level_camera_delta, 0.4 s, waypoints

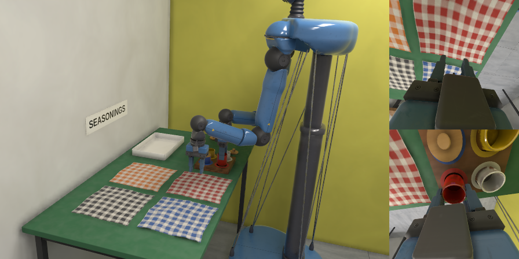R 181 731 1782, 0 100 0, 29 0 96, 53. L 35 691 1503, -1 100 0, 96 1 -29, 40. Base. Camera 1614, 1 31 95, 100 -4 0

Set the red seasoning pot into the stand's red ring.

R500503501500500500493 L500500500500500500500 B500500500
